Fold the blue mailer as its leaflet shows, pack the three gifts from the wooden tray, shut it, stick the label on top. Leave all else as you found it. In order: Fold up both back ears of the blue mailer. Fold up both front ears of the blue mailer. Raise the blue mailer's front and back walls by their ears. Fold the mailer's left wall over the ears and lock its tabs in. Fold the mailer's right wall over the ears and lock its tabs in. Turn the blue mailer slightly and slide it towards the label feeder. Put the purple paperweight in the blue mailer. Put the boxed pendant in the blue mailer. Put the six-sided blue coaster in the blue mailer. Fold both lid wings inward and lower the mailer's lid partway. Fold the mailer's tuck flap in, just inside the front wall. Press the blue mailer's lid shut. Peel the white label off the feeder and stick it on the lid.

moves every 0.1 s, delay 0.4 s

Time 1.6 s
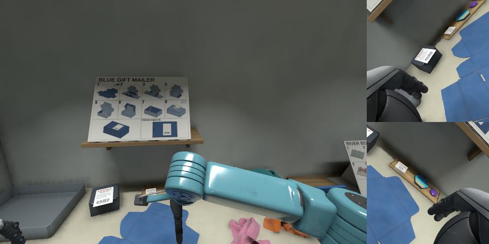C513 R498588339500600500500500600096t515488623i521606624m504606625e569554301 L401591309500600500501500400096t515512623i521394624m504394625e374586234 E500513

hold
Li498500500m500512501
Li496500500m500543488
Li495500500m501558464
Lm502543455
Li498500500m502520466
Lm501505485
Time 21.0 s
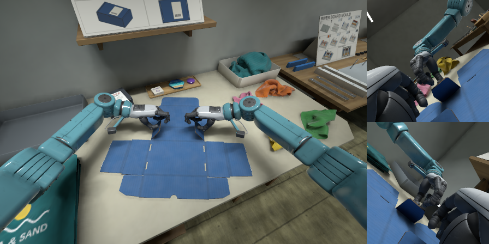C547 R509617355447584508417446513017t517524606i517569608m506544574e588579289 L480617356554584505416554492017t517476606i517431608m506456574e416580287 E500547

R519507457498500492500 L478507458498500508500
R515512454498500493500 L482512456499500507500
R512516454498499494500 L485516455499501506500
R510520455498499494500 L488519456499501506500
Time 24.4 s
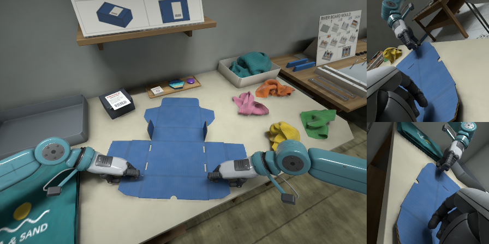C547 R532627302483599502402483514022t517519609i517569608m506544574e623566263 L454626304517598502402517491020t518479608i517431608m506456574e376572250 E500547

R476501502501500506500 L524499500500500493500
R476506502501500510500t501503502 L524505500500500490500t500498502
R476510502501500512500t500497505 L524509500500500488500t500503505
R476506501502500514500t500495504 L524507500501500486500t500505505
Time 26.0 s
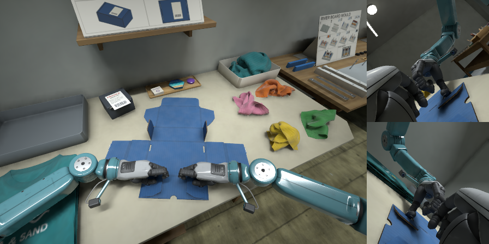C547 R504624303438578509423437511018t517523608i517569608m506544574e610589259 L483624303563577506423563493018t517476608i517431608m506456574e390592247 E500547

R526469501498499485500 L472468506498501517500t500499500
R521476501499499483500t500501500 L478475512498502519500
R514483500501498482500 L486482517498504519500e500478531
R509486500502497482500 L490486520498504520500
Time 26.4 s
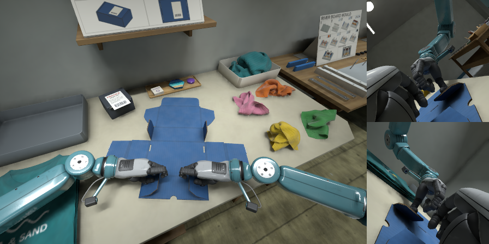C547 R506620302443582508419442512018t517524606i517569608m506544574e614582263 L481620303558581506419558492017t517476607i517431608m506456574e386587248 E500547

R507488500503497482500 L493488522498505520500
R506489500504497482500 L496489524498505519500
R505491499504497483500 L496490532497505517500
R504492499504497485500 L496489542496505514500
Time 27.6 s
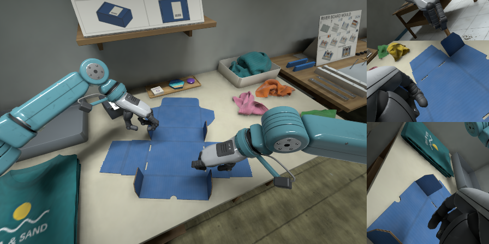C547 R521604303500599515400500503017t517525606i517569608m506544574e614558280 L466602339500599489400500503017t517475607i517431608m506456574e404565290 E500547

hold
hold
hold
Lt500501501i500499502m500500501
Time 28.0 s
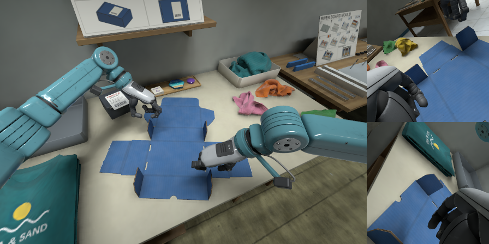C547 R521604303501599515400500503017t517525606i517569608m506544574e614558281 L467601350500599484400500503017t517475607i517431608m506456574e417560297 E500547

Lt501506508i499492510m500499511
Lt502519516i501478516m498488532
Lt499526516i503471513m498461547
Lt500528508i504477505m498441537
Lt498519501i504489501m500457519
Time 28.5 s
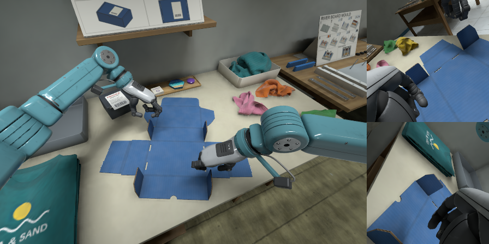C547 R521604303500599515400500503017t517525606i517569608m506544574e614558281 L467601351500599485400500503017t517475607i517431608m506457574e417560298 E500547

Lt498510498i502495499m501476501
Li501497499m500489499
hold
Li500498500
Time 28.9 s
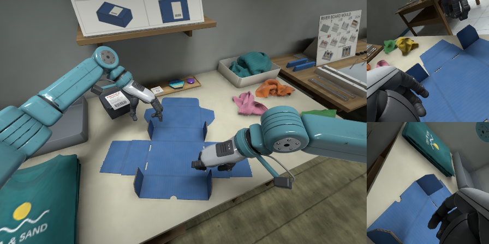C547 R521604303500599515400500503017t517525606i517569608m506544574e614558281 L467601351500599485400500503076t517502625i519400625m504422623e417560298 E500547

hold
Rt500499503i499502504m500500502 Lt500501500
Rt501491512i499512513m499503518
Rt501479517i501526516m498516538
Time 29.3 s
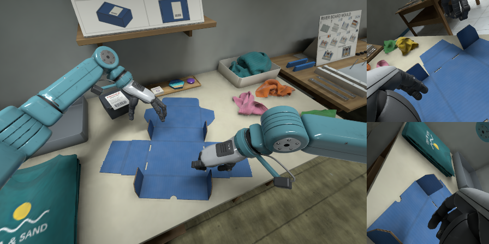C547 R521604303500599515400500503017t517525606i517569608m506544574e614558281 L467601351500599485400500503096t516511623i521395624m504395625e417560298 E500547

Rt501470514i504528511m498548546
Rt498472505i505522503m499558531
Rt497484499m500544511
Rt497493498m500522500
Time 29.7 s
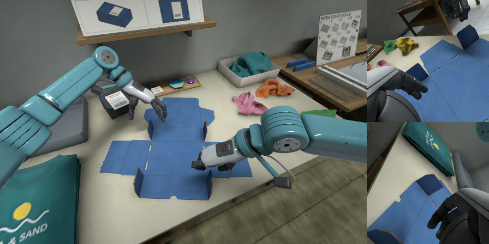C547 R521604303500599515400500503021t517522611i516573614m506543580e614558281 L467601351500599485400500503096t515513623i521394624m504394625e417560298 E500547

hold
hold
hold
hold
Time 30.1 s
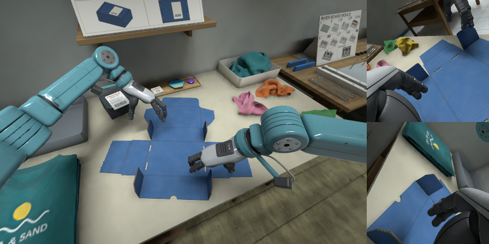C547 R521604303500599515400500503096t517490624i521605624m504599626e614558281 L467601351500599485400500503096t515513623i521394624m504394625e417560298 E500547

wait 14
R500501500t500508501i500494501m500496500 L500502501t500491502i500507501m500504500
R500503500t500514501i500489501m500490500 L500504501t500485501i500513501m500509500
R500505500t500516501i500486500m500487500 L500506500t500484501i500514501m500512500
R500506500t500514500i500489500m500487500 L500507500t500488500i500512500m500512500
R500506500t500513500i500488500m500488500 L500508500t500488500i500512500m500512500
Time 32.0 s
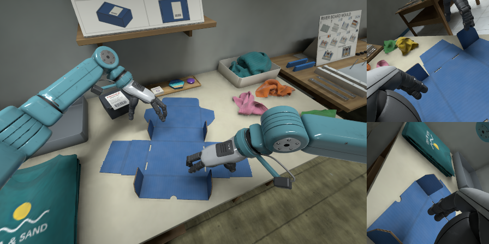C547 R521604303500599515400500503096t515488623i521605624m504606625e614558281 L467602351500599485400500503096t515512623i521394624m504394625e417560298 E500547

R500507499t500514500i500487500m500488500e500499500 L500508500t500487500i500511500m500512500
R500507499t500514500i500488500m500488500 L500508500t500488500i500512500m500512500
R500506500t500511500i500488500m500488500 L499508500t500490500i500512500m500512500
R500506500t500509500i500488500m500488500 L500509500t500491500i500512500m500512500
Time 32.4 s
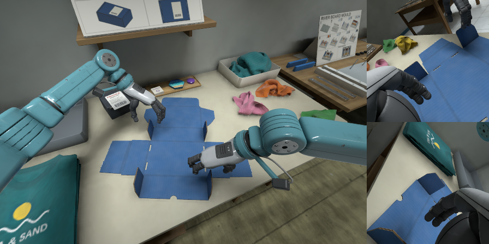C547 R521605303500599515400500503072t515505624i521590625m504593625e614559280 L467604351500599485400500503073t516496624i521410625m504406625e417561297 E500547

R500507500t500503500i500495500m500489500 L500509500t500491500i500505500m500512500
R500507500t500502500i500496500m500495500 L500508500t500498500i500504500m500505500
R500507500t500503500i500498500m500496500 L500508500t500497500m500504500
R500506500t501505499i500495499m500499500 L500508500t500498499i500504499m500501499
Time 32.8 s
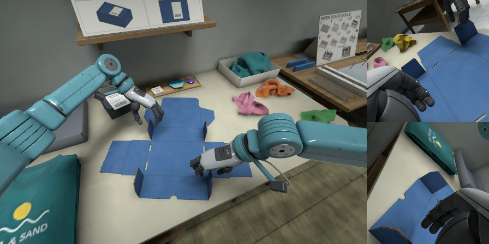C547 R521609303500599515400500503038t515522624i521573625m504576625e614559280 L467608351500599485400500503040t515481624i521427626m504423625e418563297 E500547

R500506500t500501500i500499500m500498500 L500508500t500491498i500507498m500503499
R500506499t501504499i500497499 L500508500t500499500i500501500m500501500
R500507499t501509498i500494499m500496499 L500509499t500495499i500503500m500502500
R500507500t500499500i500501500m500500501 L500509499t500503501i500497501m500500501
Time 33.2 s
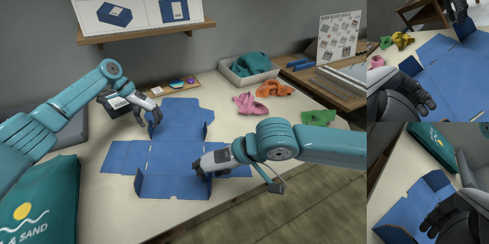C547 R521612303500599515400500503027t515526624i521567625m504568625e614560280 L467611351500599485400500503028t515475624i521432626m504432625e419564297 E500547

R500506500m500501500 L499508500
R500506500 L499507500
R500505500 L500506500
R500504500 L501505500i500499500
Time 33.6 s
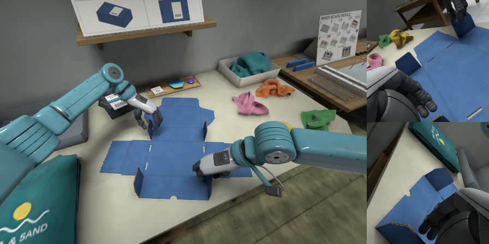C547 R521614302500599515400500503016t516532623i521562624m504565625e614562279 L467615351500599485400500503020t516470623i521437625m504434625e419565296 E500547

L500503500
R500501500
hold
hold
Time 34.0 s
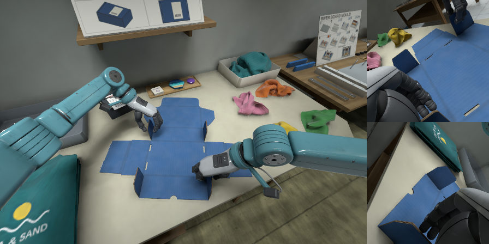C547 R521616302500599515400500503025t515527624i521566625m504567625e614563279 L467617351500599485400500503024t515473624i521434625m504433626e420567296 E500547

Rt500504500i500496500m500496500 Lt500495500i500505500m500506500
hold
Ri500496500m500496500 Li500505500m500506500
Rt500503500i500496500m500495500 Lt500496500i500505500m500506500
Ri500496500 Lt500496500i500505500m500506500
Rt500503500i500496500m500495500 Lt500496500i500505500m500506499
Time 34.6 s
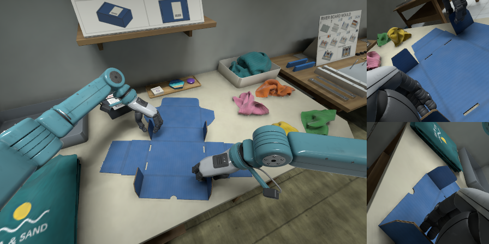C547 R521617302500599515400500503023t515527624i521566625m504566625e614563279 L467618351500599485400500503023t515472624i521434625m504434626e420567296 E500547

Ri500496500m500495500 Lt500496500i500505500m500506499
Rt500503500i500496500m500495500 Lt499496500i500505500m500505500
Rt500503500i500496500m500495500 Lt499496500i500506500
Rt500503500i500495500m500495500 Lt500495498i500503498m500501499
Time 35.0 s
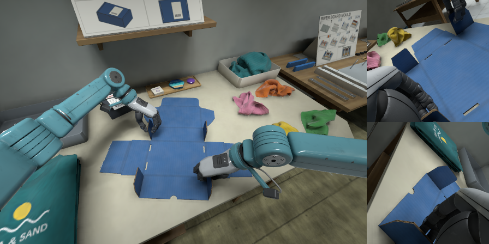C547 R521617302500599515400500503013t515532624i521560625m504560625e614563279 L467618351500599485400500503010t516466624i521441625m504443626e420567296 E500547

Rt500503500i500495500 Lt502484493i499509495m501505496
Rt500503500 Lt503473487i499515491m501509494
Rt500505499i500497499m500498499 Lt504472487i499517492m501510495
Rt502516494i499490495m500495497 Lm500510495
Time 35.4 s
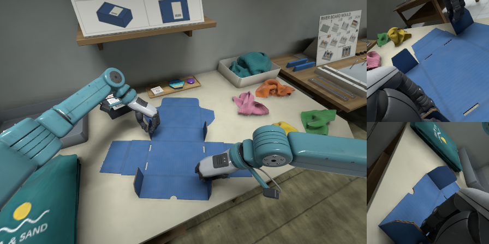C547 R521617302500599515400500503005t515535624i521555625m504554625e614563279 L467618351500599485400500503001t515463625i521447626m504448626e420567296 E500547

Rt503527488i498484492m501491495
Rt503528487i498483491m501490495
Rt503528487i497482491m501489495
L500500501500499500500
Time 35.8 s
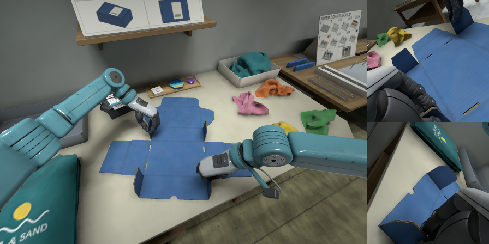C547 R521617302500599515400500503000t515536624i521552626m504552626e614563279 L467618351500599485400500503000t516461623i522449624m505448625e420567296 E500547

R500500499500499500500
hold
hold
R501500502497500500500 L500500498503500500500e491500497
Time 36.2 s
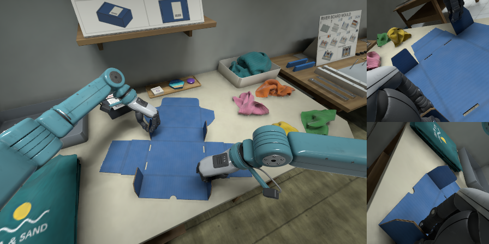C547 R521617302500599515400500503000t516538624i523550625m504551625e614563279 L467618351500599485400500503000t515460623i518448624m503448625e420567296 E500547

R501500505493500500500 L500500496506500500500
R500499507490500500500 L499500493510500500500
R500499509487501500500 L499500492513500499500
R500500511484501500500 L499499490516500499500
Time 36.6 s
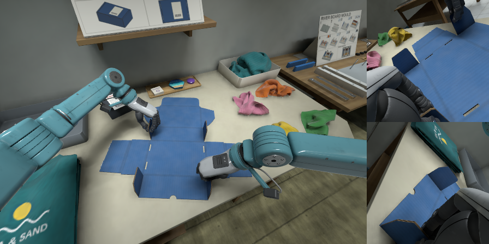C547 R520617302500599515400500502000t515538624i520550625m504550625e614563279 L467618351500599485400500502000t515460623i518448624m503448625e420567296 E500547

R500501513482500500500 L500500489518500499500
R500501514481500500500 L500501488519500499500
R501502514480500500500 L500501488519500499500
R501503514480500501500 L500502488519500499500
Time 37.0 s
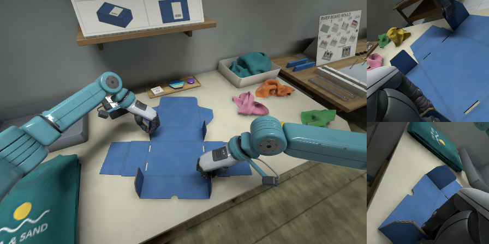C547 R521617304500600502400500502000t515538624i520550625m504551625e612562281 L467618349500600498400500502000t515460623i518448624m503448625e411570291 E500547

R501504513482501501500 L500503488518500499500
R501505512487501500500 L501503489513500499500
R501505510493501499500 L501503491507501500500t504474488m501510494
R501505506i499484492m501488493
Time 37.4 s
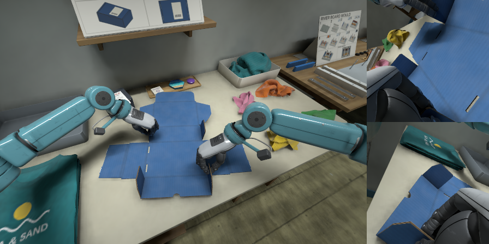C547 R521616308500598479400500502000t515538624i520550624m504551625e606563287 L466618346500598522400500502000t515460623i518448624m503448625e399573282 E500547

hold
R501505501500500500500
hold
hold
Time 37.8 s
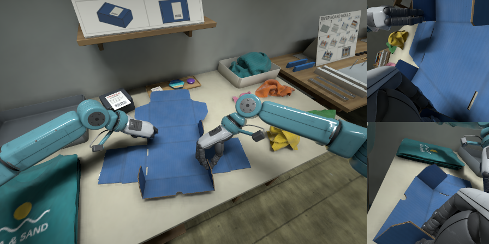C547 R521616312499591458400499502000t515538624i520550624m504551626e599565290 L466618343501591542400500501000t515460623i518448625m503448625e393576274 E500547

Ri496485492m496487492
R502504501500500502500 L498502499501499496500e494499495
R506504501499498508500 L494502498503497490500
R509504502498497513500 L491503497505497487500
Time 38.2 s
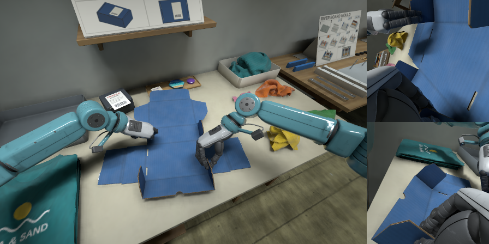C547 R521616313498590456400499502000t517538624i523550625m509551625e599566290 L466618342501590543400500502000t514460623i518448625m502448625e392576274 E500547

R509505503497498515500 L490504496507498486500
R508506505496499515500e501511493 L490505495508498487500t504475488m503511493
R508507506496499513500 L491506493509498488500
R506508507495499510500 L493507492511497490500
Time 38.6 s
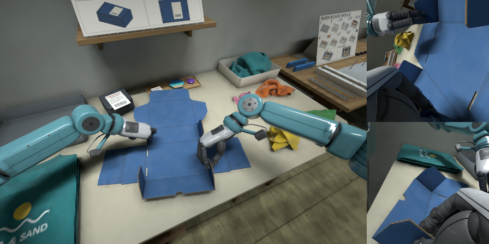C547 R522616313492589455400492500000t517539624i524550625m509551625e600567289 L465618342508588546400509499000t514460623i518448625m502448625e390575271 E500547

R503509508494498507500t502527487 L495508492512496494500m499513491
R500509508495498503500 L498508491511497498500
R498509508 L500509490510497501500
R497509507500500496500 L503510489508498504500i501515492m497514491
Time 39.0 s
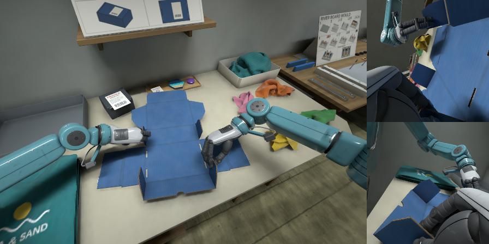C547 R524616315477584451404473499000t518539623i524551625m509551625e600571287 L462618340520581556403525499000t514460623i518448625m506447625e384577261 E500547

R496509506503501492500 L505510489505499506500
R497508505503501492500 L504509493502499505500
R499508502502501495500i495482491m496486492 Lt507474488i502516492m501512493
R500507501 Lt508474488m502511494
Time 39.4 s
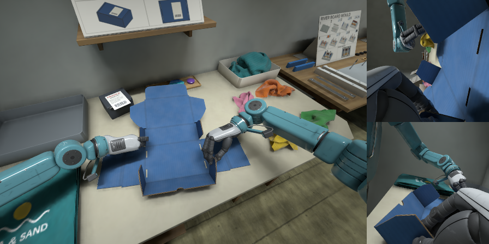C547 R524617317472579445406466499000t519540623i524552625m509551625e595573289 L461618338521568570405530499000t514460623i519449624m508448624e381579253 E500547

hold
Li499514493
Rt501524488i498480490m498485491
R500506500502500498500 L500507498498500501500
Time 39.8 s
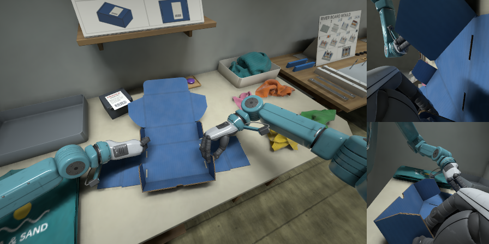C547 R523618319478582447403474499000t520540623i524552625m508552626e594572290 L462619335516565574403525499000t511460623i518449624m502448624e382582250 E500547

R498507502503500497500 L501506497497500503500t510474488i503517492m501512493
R497509503505500495500t500524489i497481491 L502507495496500504500
R496510504506501494500 L503508494496500505500
R497511505507501493500 L503510492496500506500i501515493
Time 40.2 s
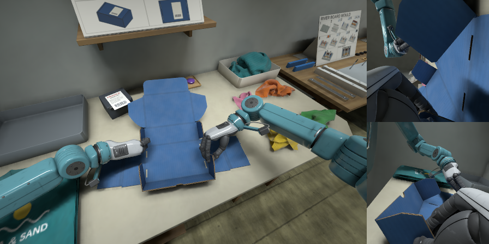C547 R523618319478582447403474499000t519541623i521552625m506552626e594572290 L462619335516565574403525499000t511460623i517448624m504448624e382582250 E500547

R497512504507501493500 L502511492495500507500
R497513503507501493500 L502512493494500507500
R497513501507501493500 L502513495494499506500
R497514500507500493500 L502515496494499506500t511474488i499514493
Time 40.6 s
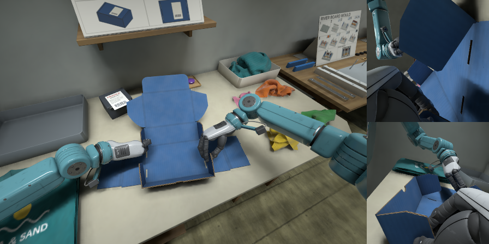C547 R522619321483586452402480498000t518541623i521552625m505552626e593571291 L463619333512567573402519499000t512460623i519448624m504448624e383583249 E500547

R497515499507500493500 L502517496494499506500
R497515497507499494500 L501517498494499506500
R498515496506499494500 L500518500494499506500i495512494
R499515495505499495500i498483492m500482489 L500518502495499505500t506473487i493516492m501508497
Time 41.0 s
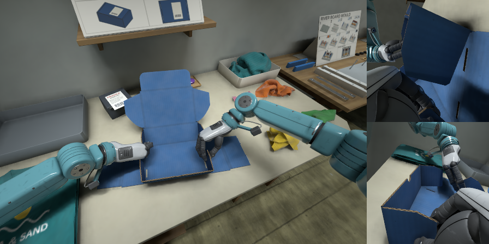C547 R521622323490591459401488498000t517541623i521551625m505553627e593569292 L464621331506571570401511498000t512460623i521448625m504448624e385586250 E500547

R499515495503499496500 L499518503495499504500
R500512497503500497500t504526488i498481491m500487493 L499515503496499503500
R500510497 L498513503
R501509497501500498500 L498513503
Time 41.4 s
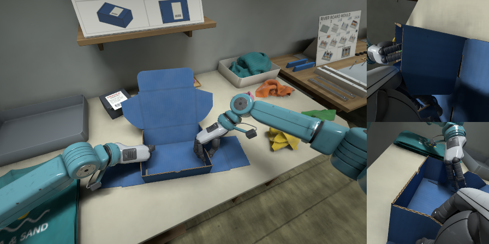C547 R520624323498595467400496496000t515540623i521551625m505554627e593568293 L465623330501574567400504496000t513460623i524447625m504448623e387588251 E500547

L498513503499500502500
L498513503500500502500
L498513502501500501500
L498513502501500501500
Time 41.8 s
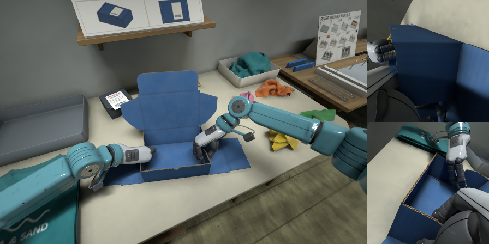C547 R519626323500595470400499496000t514540623i521550625m505554627e593568293 L465625330498575566400502496000t512458622i527448625m505447624e389589252 E500547

hold
hold
hold
R501506499t504520491i499486493m500489494
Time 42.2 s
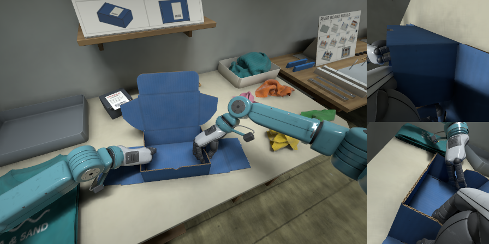C547 R519626323500596470400499496000t514540623i520550625m505554627e593568293 L465626330499572569400502496000t512458622i527448625m505447625e389590251 E500547

R501503500500500500500t501507498i500495498m500496498e502498500
R500503500t500499500i501500500m500501500
Ri501501500m501502500
Rt500499500i500502500m500502500
Rt500498500i500502500m500502500
Rt501494500i500508500m500506499
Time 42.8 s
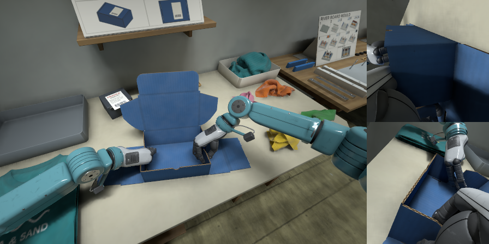C547 R519625323500595470400499496000t513539623i520551625m504554627e593567293 L465626330498571570400502496000t512458622i526448625m505447625e389590250 E500547

Rt501486501i500514500m500510500
Rt501489501m500515498
R500502503t501494501m500510499
Rt501500500m499505499
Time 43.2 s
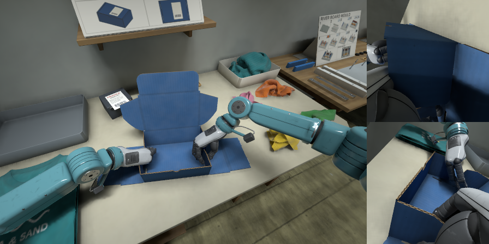C547 R519626322500596470400499496003t513537623i520554625m505556627e593567293 L465626330498571570400502496000t512458622i526448625m505447625e389590250 E500547

Ri501501500m500499500
Rm500497500
hold
hold
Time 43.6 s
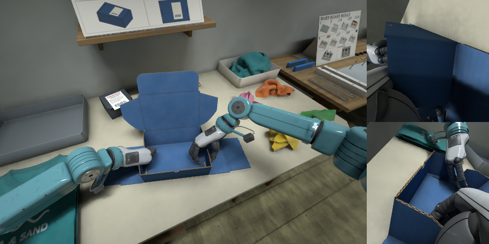C547 R519626323500596471400499496028t515525624i520567625m505570625e593567293 L465626330498571570400502496000t512458622i526448625m505447625e389590250 E500547

R501499502503498500500
R502497503507495500500
R502495505512494500500
R502494506515493501500
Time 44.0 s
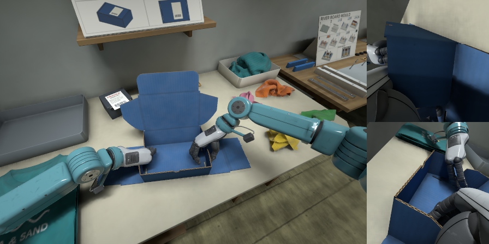C547 R519626323500596471400499496026t515527624i521567625m504568625e593567293 L465626330498571570400502496000t512458622i526448625m505447625e389590250 E500547

R502494506517495501500
R501496506518498502500
R500498506519500503500
R499499506519501503500
